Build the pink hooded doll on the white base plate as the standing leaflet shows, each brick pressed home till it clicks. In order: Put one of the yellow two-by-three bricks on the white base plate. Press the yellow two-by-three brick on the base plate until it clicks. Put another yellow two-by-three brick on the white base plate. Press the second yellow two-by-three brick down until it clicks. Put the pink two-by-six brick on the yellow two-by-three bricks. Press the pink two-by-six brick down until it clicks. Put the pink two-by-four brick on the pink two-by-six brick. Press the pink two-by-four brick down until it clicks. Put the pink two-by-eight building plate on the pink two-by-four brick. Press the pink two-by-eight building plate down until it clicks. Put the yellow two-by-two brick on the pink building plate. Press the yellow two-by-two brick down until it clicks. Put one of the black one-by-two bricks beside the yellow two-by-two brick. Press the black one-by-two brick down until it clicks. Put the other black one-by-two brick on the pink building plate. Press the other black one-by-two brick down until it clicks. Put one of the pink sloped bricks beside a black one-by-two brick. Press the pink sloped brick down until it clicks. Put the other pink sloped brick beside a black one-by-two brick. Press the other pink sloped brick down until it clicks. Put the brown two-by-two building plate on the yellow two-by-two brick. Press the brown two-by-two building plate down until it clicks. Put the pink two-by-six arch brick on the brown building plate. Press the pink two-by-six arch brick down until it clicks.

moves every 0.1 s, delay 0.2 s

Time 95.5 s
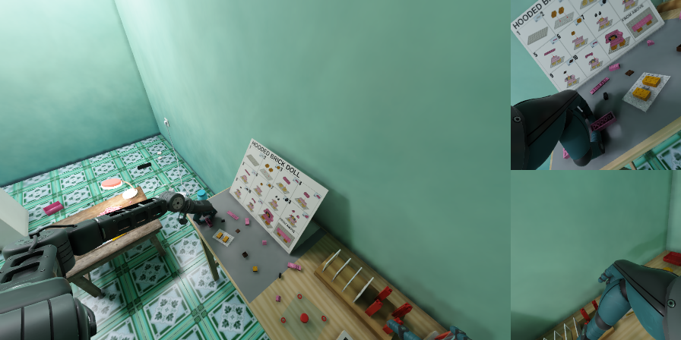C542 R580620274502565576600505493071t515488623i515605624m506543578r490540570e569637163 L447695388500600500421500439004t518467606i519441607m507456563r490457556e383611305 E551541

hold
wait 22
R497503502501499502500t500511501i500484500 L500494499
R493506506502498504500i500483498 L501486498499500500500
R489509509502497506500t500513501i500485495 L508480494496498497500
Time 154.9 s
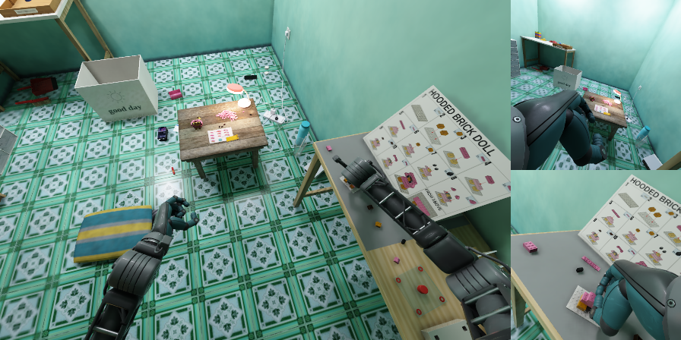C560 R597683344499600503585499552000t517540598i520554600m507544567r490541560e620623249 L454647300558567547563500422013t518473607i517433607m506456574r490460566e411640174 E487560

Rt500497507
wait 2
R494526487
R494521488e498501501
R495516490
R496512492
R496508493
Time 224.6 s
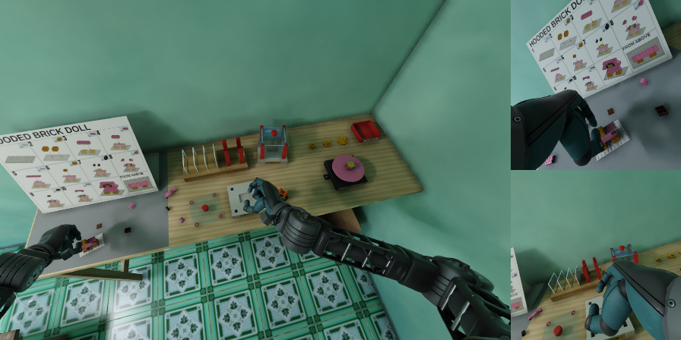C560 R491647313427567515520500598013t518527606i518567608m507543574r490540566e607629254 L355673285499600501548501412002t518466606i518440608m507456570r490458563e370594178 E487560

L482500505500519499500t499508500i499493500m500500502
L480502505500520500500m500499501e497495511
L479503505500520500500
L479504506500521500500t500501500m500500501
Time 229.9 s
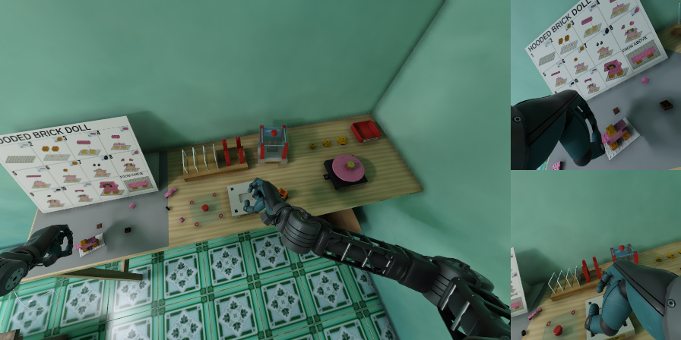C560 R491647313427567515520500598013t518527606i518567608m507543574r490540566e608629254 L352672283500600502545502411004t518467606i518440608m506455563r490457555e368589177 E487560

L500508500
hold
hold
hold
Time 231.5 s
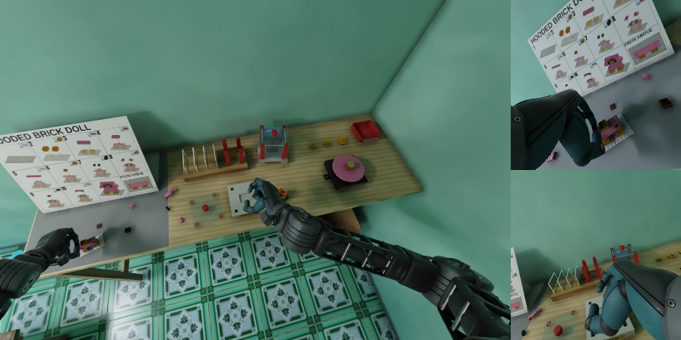C560 R491647313427567515520500598013t518527606i518567608m507543574r490540566e607629254 L353677283500600502548502412004t518467606i518440608m506455563r490457555e370595176 E487560

L499503502
L500503502
L501502501
L501502501
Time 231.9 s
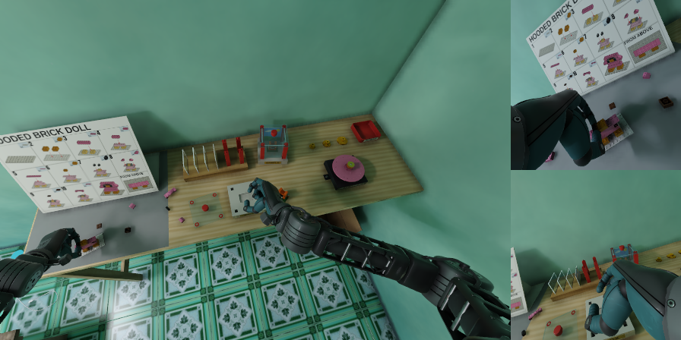C560 R491647313427567515520500598013t518527606i518567608m507543574r490540566e608629254 L353678284500600502548502413004t518467606i518440608m506455563r490457555e371596177 E487560

hold
L500501501
L500501500
hold
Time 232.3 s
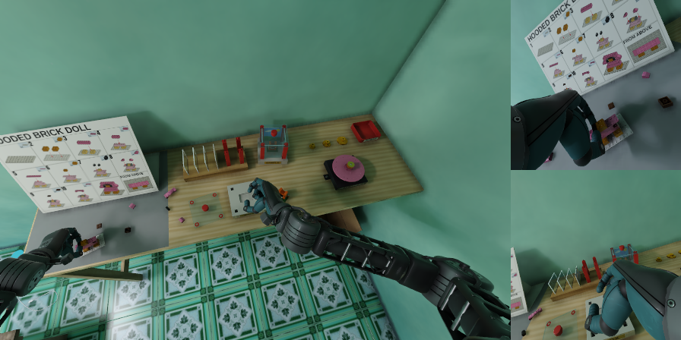C560 R491647313427567515520500598013t518527606i518567608m507543574r490540566e607629254 L353678284500600502548502412004t518467606i518440608m506455563r490457555e371597177 E487560

hold
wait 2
L500499500
L500499499500500501500
L500500499501500502500
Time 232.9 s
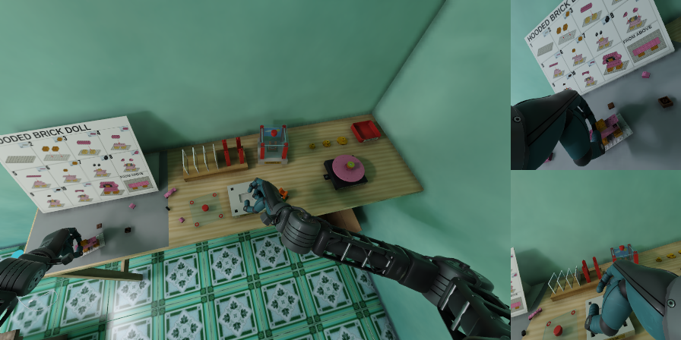C560 R491647313427567515520500598013t518527606i518567608m507543574r490540566e607629254 L353679284500600502548502413004t518467606i518440608m506455563r490457555e371597177 E487560

L500501500501500502500
hold
L500501501
L500502501
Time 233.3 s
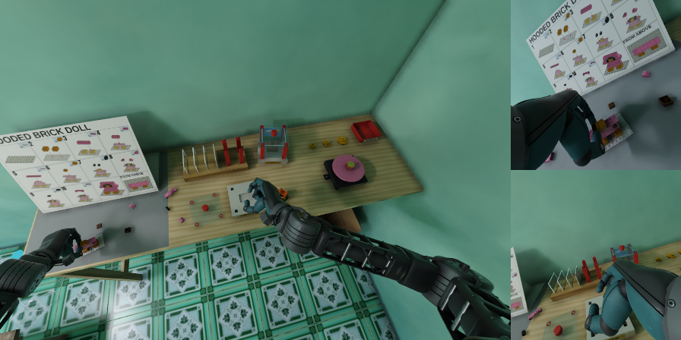C560 R491647313427567515520500598013t518527606i518567608m507543574r490540566e608629254 L353679284497600503548504413004t518467606i518440608m506455563r490457555e372598176 E487560

hold
L501502500
hold
hold
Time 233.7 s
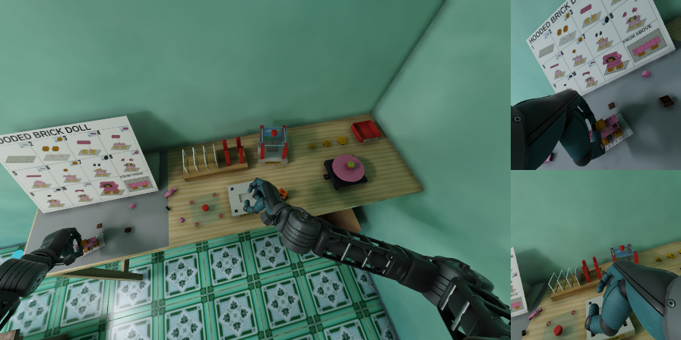C560 R491647313427567515520500598013t518527606i518567608m507543574r490540566e608629254 L353679284497600503548504413004t518467606i518440607m506455563r490457555e372598176 E487560

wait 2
L501503500
L500501500
L500499501t500497499
Lt500499500i500501500
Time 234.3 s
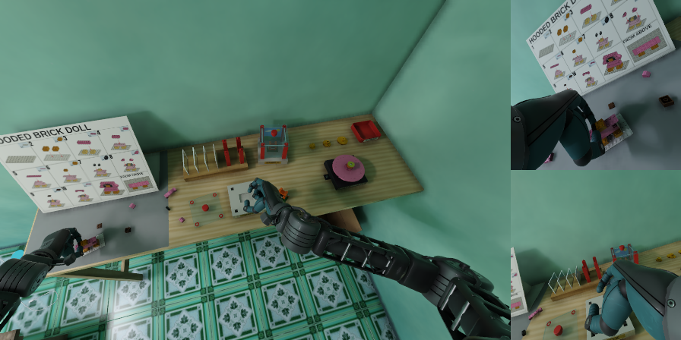C560 R491647313427567515520500598013t518527606i518567608m507543574r490540566e608629254 L353679284497600503548504413004t518467606i518440607m506455563r490457555e372598176 E487560

Lt500501500i500499500
Lt500504501i500497500
Lt500504500i500496500
hold
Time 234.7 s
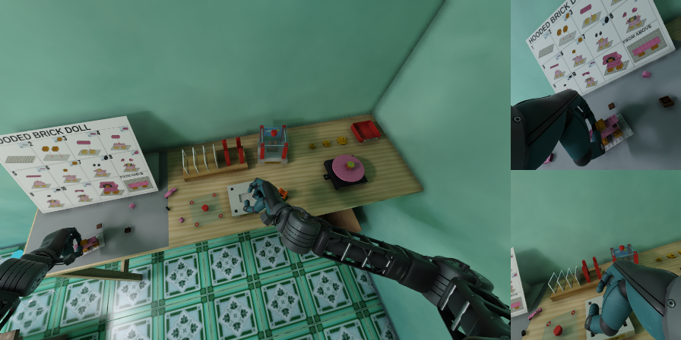C560 R491647313427567515520500598013t518527606i518567608m507543574r490540566e607629254 L353679284497600503548504413006t518468606i518439608m506455563r490457555e372598176 E487560

Lm500501503r500501503
Li499499500m500501507r500502506
Lm500502507r500503507
Lm500500506r500502506
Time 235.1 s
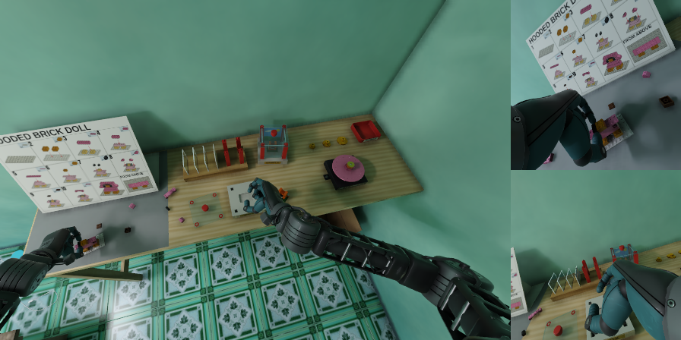C560 R491647313427567515520500598013t518527606i518567608m507543574r490540566e607629254 L353679284497600503548504413011t518471606i518436608m506456565r490458557e372598176 E487560

L500499500m500500505r500500505
L500496499
L501493499t500495500i501505500
L501492499499500499500
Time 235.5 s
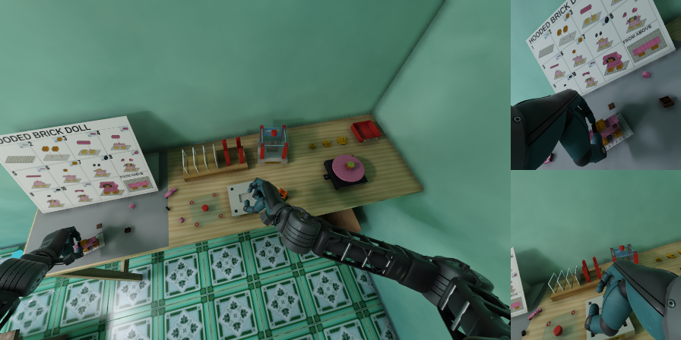C560 R491647313427567515520500598013t518527606i518567608m507543574r490540566e607629254 L353678284497600503548504413010t518471606i517435608m506457573r490460565e371597176 E487560

L500493499i501505500
L499495500498500499500i500504500
L500498500498500498500t500499500
L500501501t500498500
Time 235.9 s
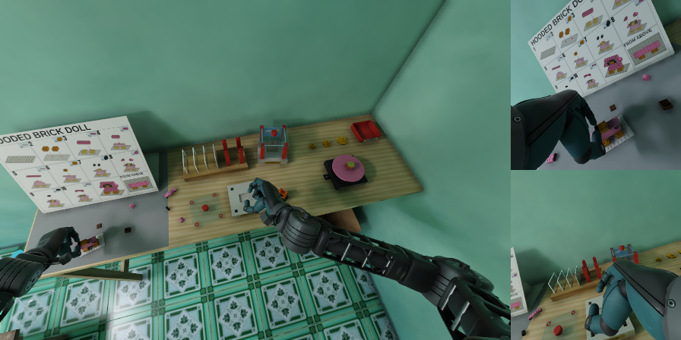C560 R491647313427567515520500598013t518527606i518567608m507543574r490540566e607629254 L353675284498600502548503413003t518467606i519440608m506457574r490459566e370594176 E487560

L500503500t500497500
L501505499t500500499i501503499
L501506498t500498500i500501500
L501506498t500499499i500502499
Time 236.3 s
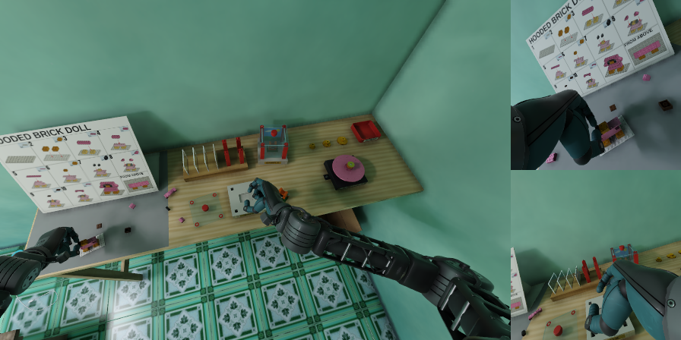C560 R491647313427567515520500598013t518527606i518567608m507543574r490540566e608629254 L353676284500600501548501412000t518464606i518442608m507457574r490459566e370595177 E487560

L501508497t500497499i500503499m500500498r500500497
Lt500496498i501505499m500500497
L502506497m500500497r500500497
Lm500500497r500500497
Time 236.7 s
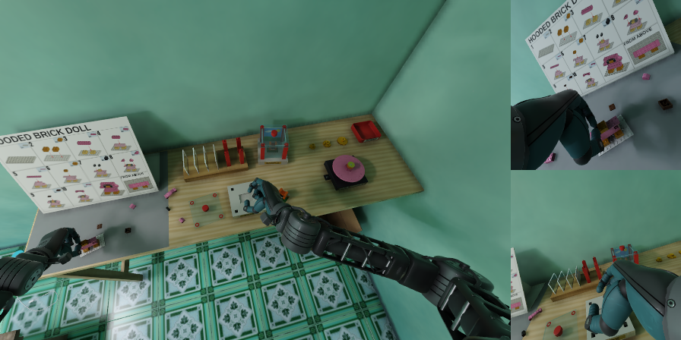C560 R491647313427567515520500598013t518527606i518567608m507543574r490540566e608629253 L353677284500600502548501412000t518464606i519445606m507457573r490459564e371596177 E487560

Lm500500497
L501504498t500498500i499499502m500500497r500500497
L500500499t500499500i499498502m500500497r500499498
L499496500
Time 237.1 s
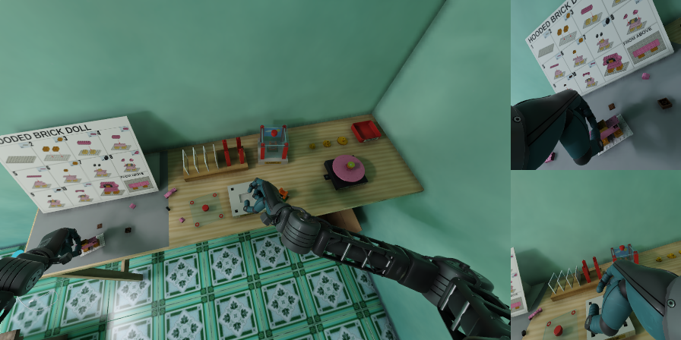C560 R491647313427567515520500598013t518527606i518567608m507543574r490540566e608629254 L354677284500600501548501412000t518463605i520449605m507457569r490459561e371596177 E487560

L499493501t500501500i499496502m500500501r500500501
L500492501t500503501i499494502m500499504r500501505
L502491502500499500500t500505501i499493501m500500504r500501506
L507489503i499494501r500501505
